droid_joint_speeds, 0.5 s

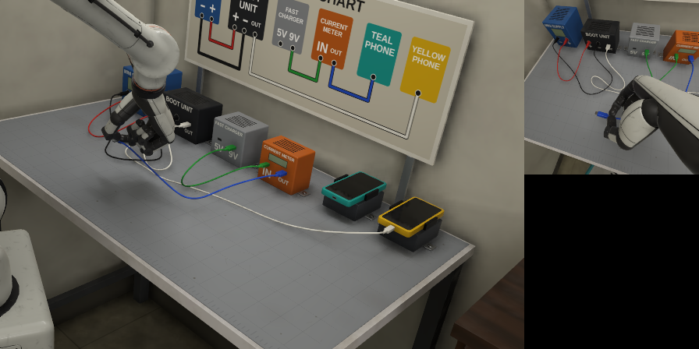R joints -28 -1 124 19 50 -9, 387 336 100, -52 34 -78, 85 30 -43, 0, tips 24 57 154, 26 77 157, 10 64 89, -14 61 80, -31 60 73. Torso joints 400. Base. Camera 60 -885 674, 45 78 -44, 89 -43 14

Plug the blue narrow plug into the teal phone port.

[0.08, -0.10, -0.05, -0.72, 0.34, 0.83, 1.00, 0.000, 0.000, 0.000, 0.000, 0.000, 0.000, 0.000, 0.000, 0.000, 0.000, 0.000, 0.000, 0.000, 0.000, 0.000, 0.000, 0.000, 0.000, 0.000]
